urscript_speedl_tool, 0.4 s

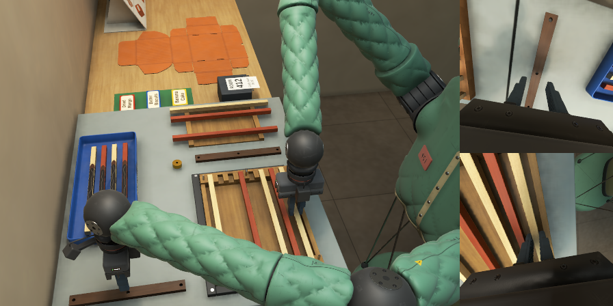R 173 929 823, 0 100 0, 99 0 15, 13. L -227 890 594, 0 100 0, -16 0 99, 40. Camera 966, 0 67 75, 100 0 0

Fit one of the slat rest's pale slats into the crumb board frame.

speedl(in_tool([0.000, 0.000, 0.000, 0.00, 0.01, 0.00]), a=5) # right
rq_move(190) # right
speedl(in_tool([-0.001, 0.000, -0.001, 0.00, 0.00, 0.00]), a=5) # left
rq_move(163) # left
